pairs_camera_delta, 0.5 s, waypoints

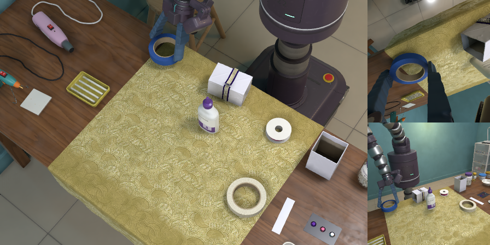R -20 -215 1698, -11 76 65, 65 55 -52, 108. Camera 1448, -6 -47 -88

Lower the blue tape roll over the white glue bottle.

position x=+77 y=+54 z=-180 rotation rx=-1.0 ry=-6.8 rz=-13.3 grip=-23
